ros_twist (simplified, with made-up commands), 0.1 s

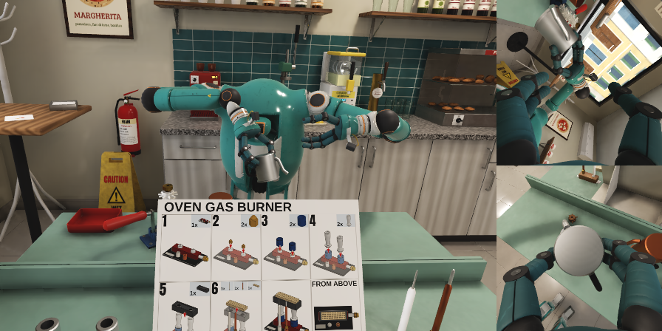R 506 62 235, 47 56 -69, 74 -67 -4, 58, tips 0 -39 145, 12 37 147, -12 36 147. L 475 187 325, 12 -98 -17, 62 -6 78, 89, tips 0 54 145, 12 -53 147, -12 -53 147. Base. Camera 1465 152 570, -93 -13 -35, -15 99 4

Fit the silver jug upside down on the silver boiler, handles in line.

right_twist: {linear: {x: -0.029, y: 0.095, z: -0.069}, angular: {x: -0.57, y: 0.38, z: 0.01}}
right_gripper: {position: 0.043}
right_thumb: {thumb_x: 0.000, thumb_y: 0.000, thumb_z: 0.000}
right_index: {index_x: 0.000, index_y: 0.000, index_z: 0.000}
right_middle: {middle_x: 0.000, middle_y: 0.000, middle_z: 0.000}
left_twist: {linear: {x: 0.000, y: 0.000, z: 0.000}, angular: {x: 0.00, y: 0.00, z: 0.00}}
left_gripper: {position: 0.089}
left_thumb: {thumb_x: 0.000, thumb_y: 0.000, thumb_z: 0.000}
left_index: {index_x: 0.000, index_y: 0.000, index_z: 0.000}
left_middle: {middle_x: 0.000, middle_y: 0.000, middle_z: 0.000}
cmd_vel: {linear: {x: 0.000, y: 0.000}, angular: {z: 0.00}}
